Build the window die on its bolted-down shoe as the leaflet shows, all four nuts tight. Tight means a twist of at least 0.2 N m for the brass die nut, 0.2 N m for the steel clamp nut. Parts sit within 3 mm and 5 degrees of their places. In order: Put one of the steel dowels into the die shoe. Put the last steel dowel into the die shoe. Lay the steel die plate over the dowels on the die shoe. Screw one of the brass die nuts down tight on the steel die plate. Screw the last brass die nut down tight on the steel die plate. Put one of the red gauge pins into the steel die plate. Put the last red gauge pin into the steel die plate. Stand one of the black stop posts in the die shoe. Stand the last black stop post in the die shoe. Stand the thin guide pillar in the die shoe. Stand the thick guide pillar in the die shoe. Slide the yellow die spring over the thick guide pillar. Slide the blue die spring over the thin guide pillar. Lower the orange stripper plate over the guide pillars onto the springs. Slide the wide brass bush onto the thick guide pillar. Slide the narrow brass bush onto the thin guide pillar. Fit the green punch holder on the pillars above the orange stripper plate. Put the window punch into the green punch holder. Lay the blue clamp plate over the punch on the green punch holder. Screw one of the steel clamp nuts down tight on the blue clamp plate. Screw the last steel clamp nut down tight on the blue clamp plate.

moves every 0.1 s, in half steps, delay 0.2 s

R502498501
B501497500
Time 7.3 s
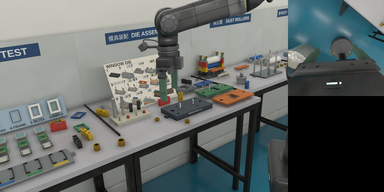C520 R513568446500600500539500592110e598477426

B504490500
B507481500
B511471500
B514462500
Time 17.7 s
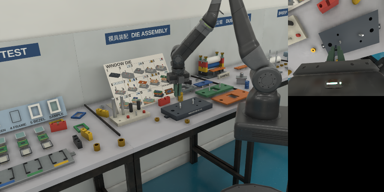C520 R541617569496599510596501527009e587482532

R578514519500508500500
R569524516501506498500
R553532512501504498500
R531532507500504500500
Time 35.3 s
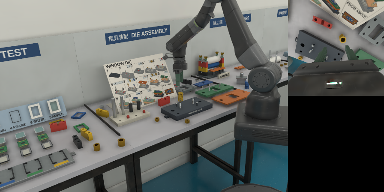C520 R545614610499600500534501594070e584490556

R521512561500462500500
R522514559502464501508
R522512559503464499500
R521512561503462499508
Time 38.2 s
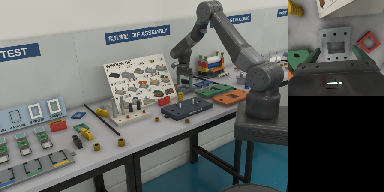C520 R559636652499600500448500586108e581514589

hold
hold
R503498499501500498460
R503498499501500498460
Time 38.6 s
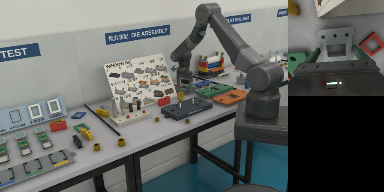C520 R559639652499600500448500586108e581515589

R501498498500500500460
hold
R501498498500500500460
R501498498500500500490
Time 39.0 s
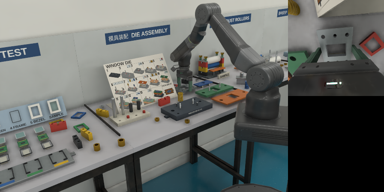C520 R559639652500600500448500586096e581515589

R501498498500500500490
R501498498500500500490
hold
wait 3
R511460487
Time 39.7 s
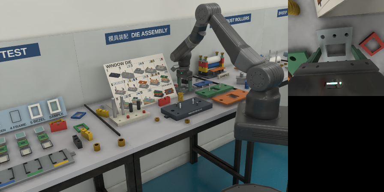C520 R559639652500600500448500586096e581515589

R525424473
R540414453
R549428433
R546448419
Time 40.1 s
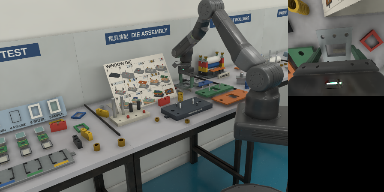C520 R564628647500600500448500585096e586505582

R537466409
R520478401
R506484398
R491486399
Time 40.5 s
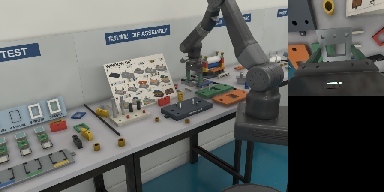C520 R572621627500600500448500586096e592493569

R481488400
R470490405
R463490408
R457492412
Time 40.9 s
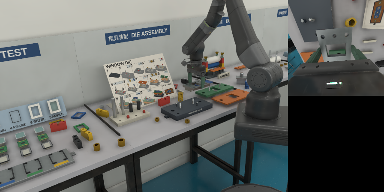C520 R568620606500600500448500586096e592487556

R455494418
R454496426
R452500432
R454508437
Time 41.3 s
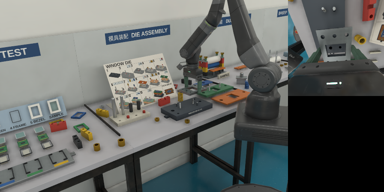C520 R558620588500600500448500586096e589485546

R459514447
R472516465
R487516483
R496508494
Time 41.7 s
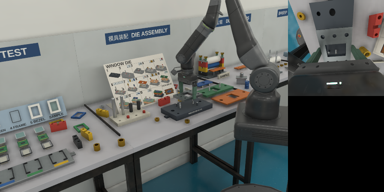C520 R550624577500600500448500585096e583486541

hold
hold
hold
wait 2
R502494501
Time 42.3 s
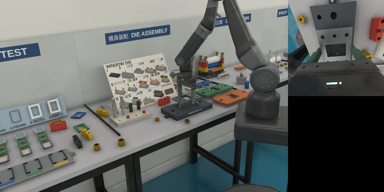C520 R549626576500600500448500585096e581487542

hold
R502494501
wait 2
R501502498
R501514498
R503524499
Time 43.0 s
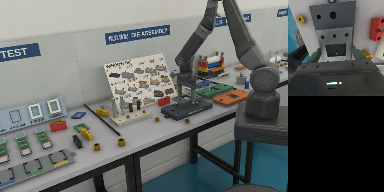C520 R549626577500600500448500586096e580488543

R503528499
R503524499
R501518498
R503506499
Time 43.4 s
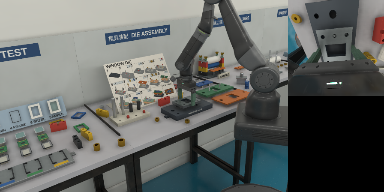C520 R549633577500600500448500586096e574492546

R503498499
hold
hold
R501500498500500500512
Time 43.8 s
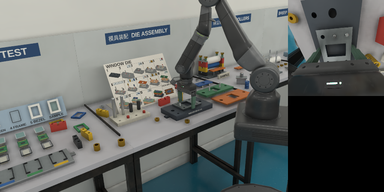C520 R549636576500600500448500586096e573493546

hold
hold
hold
hold
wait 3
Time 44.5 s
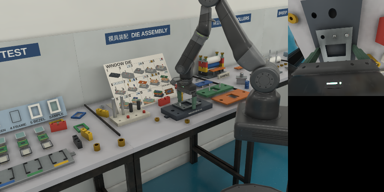C520 R549636576500600500448500586108e573493546

R500456500
R497416497500496500492
R482408485499488502500
R461428473500482500481
R441462464500474500500
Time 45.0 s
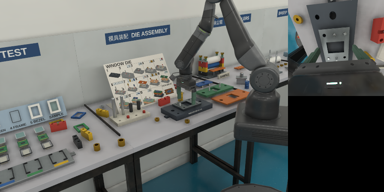C520 R548624576500600500446500584108e583485540

R431496456500468500470
R427516455500466500500
R425522454500466500488
R427522455500466500500
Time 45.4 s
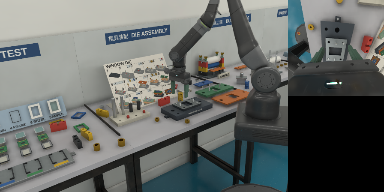C520 R535618568500600500430500571077e579486534

R427524455499466502489
R429526456499466502500
R433530457499468502493
R443536463499472502500
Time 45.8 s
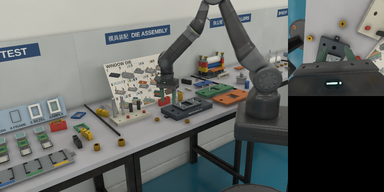C520 R518624558500600500414500550054e567493530

R455542471500478500500
R474538482500488500500
R490530492499496502500
R498514499
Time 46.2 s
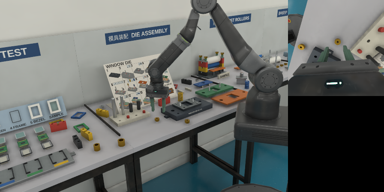C520 R506633550501600500406501533047e557500527

hold
hold
hold
hold
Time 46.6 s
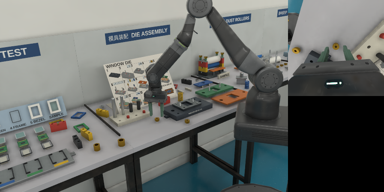C520 R506635550500600500405500532047e555502527

R503514499
R503530499
R502532501
R502524501
R503514499
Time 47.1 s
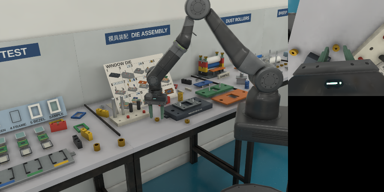C520 R506641550500600500405500532047e552504528

R503504499
hold
R502498501500500500460
R502498501500500500460
R502498501500500500460
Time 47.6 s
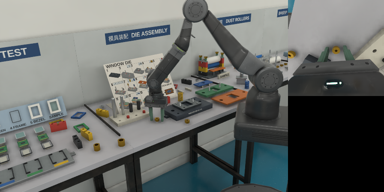C520 R506642550500600500405500532047e551506528

R502498501500500500461
hold
hold
hold
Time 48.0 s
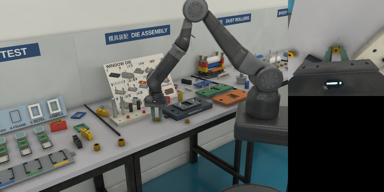C520 R506642550500600500405500532025e551506528

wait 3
R514462507500490500500
R528430516500480500500
R539430522500472500500
R546450527500468500500
R548464528500468500500
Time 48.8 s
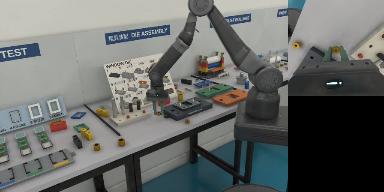C520 R511631553500600500402500519025e560498529

R548470528500466500500
R548474528500466500500
R548478528501466498500
R546480527501466498500
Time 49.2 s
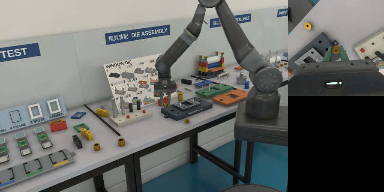C520 R521625559500600500400500493025e569492532

R546482527500468500500
R548486528500468500500
R548492528500466500500
R546504527500466500500
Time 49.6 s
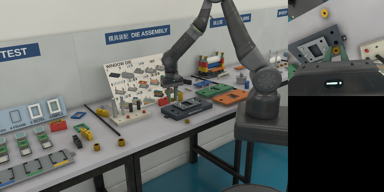C520 R531621565500600500405500468025e576488534

R543514524500470500500
R529522515502480501500
R513524507
R504514501500498500500
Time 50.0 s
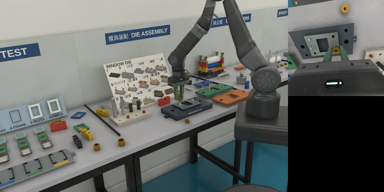C520 R539624570500600500414500449025e578488538

hold
hold
R501504498
R501510498
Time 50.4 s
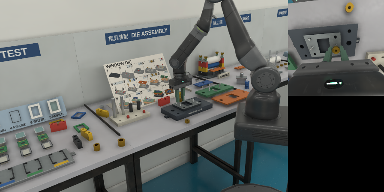C520 R540626571500600500415500448025e576488538

R501512498
R501510498
R503506499
hold
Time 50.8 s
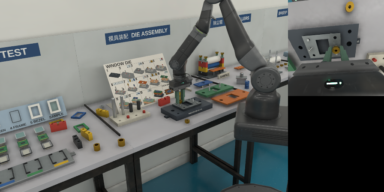C520 R539628570500600500415500448025e574490539

hold
hold
R501506498
R501512498500508500500
R502510501500546500500
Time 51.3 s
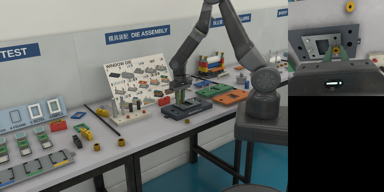C520 R539629570500600500415500448025e574490539

R500502500500586500500
R500500500500606500500
R500500500502610501500
R503500499501610498500
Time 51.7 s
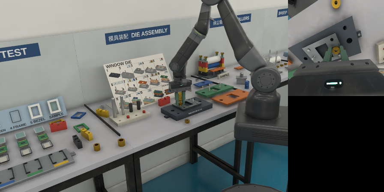C520 R539631570500600499400500500025e573491540

R503500499500608500500
R503500499500608500500
R503500499500610500500
R503500499500610500500
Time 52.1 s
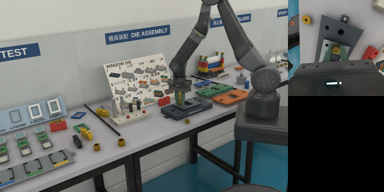C520 R539631570500600500433500574025e573491540

R503500499500610500500
R503500499500610500500
R503500497500608500500
R503500497500608500500
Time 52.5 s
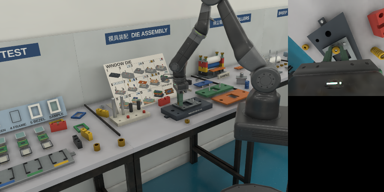C520 R539631571500600500510500600025e572491540

R503500497500610500500
R503500497500610500500
R503500497500610500500
R503500497500610500500
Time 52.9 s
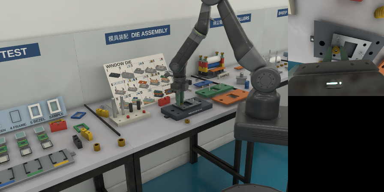C520 R539631571500600500580500560025e573491540

R501500496500610500500
R501500496500608500500
R501500496500608500500
R501500496500610500500
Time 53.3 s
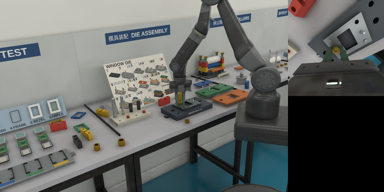C520 R540631571500600500598500481025e572491540

R501500496500610500500
R501500496500610500500
R499500496500610500500
R499500496500608500500
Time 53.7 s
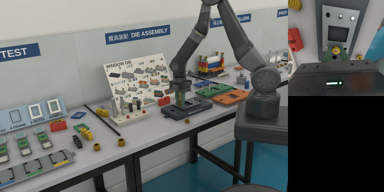C520 R540631571501600500552500414025e572491540

R499500497500600500500
R499500497500564500500
hold
hold
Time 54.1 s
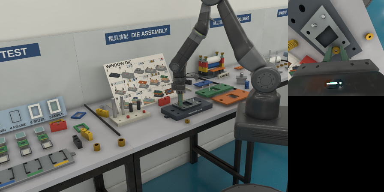C520 R540631570501600500486500401025e572491540

hold
R499500497500500500510
R499500497500500500509
hold
hold
